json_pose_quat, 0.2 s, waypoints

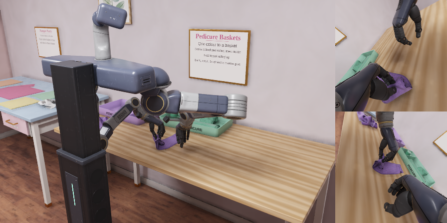R 422 -83 88, 0 0 -100, 68 73 0, 28, tips 15 25 125, 21 68 125, 4 69 125, -13 69 121, -28 71 109. L 460 100 63, 3 -9 -100, -70 71 -9, 3, tips 15 -37 125, 21 -55 126, 5 -55 125, -13 -47 121, -27 -50 109. Base. Camera -741 -921 751, 74 59 -32, 61 -79 -2
{"right": {"position": [0.422, -0.083, 0.088], "rotation": [0.003, -0.366, -0.931, -0.001], "gripper": 0.028, "thumb": [0.015, 0.025, 0.125], "index": [0.021, 0.068, 0.125], "middle": [0.004, 0.069, 0.125], "ring": [-0.013, 0.069, 0.121], "little": [-0.028, 0.071, 0.109]}, "left": {"position": [0.460, 0.100, 0.063], "rotation": [0.002, 0.376, -0.925, 0.049], "gripper": 0.003, "thumb": [0.015, -0.037, 0.125], "index": [0.021, -0.055, 0.126], "middle": [0.005, -0.055, 0.125], "ring": [-0.013, -0.047, 0.121], "little": [-0.027, -0.050, 0.109]}, "base": [0.000, 0.000, 0.000]}

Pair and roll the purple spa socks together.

{"right": {"position": [0.422, -0.083, 0.087], "rotation": [0.004, -0.369, -0.930, 0.000], "gripper": 0.029, "middle": [0.004, 0.070, 0.125]}, "left": {"position": [0.465, 0.097, 0.067], "rotation": [0.014, 0.397, -0.917, 0.022], "gripper": 0.000, "thumb": [0.018, -0.063, 0.115], "index": [0.020, -0.040, 0.120], "middle": [0.005, -0.049, 0.122], "ring": [-0.012, -0.046, 0.120], "little": [-0.027, -0.051, 0.109]}}
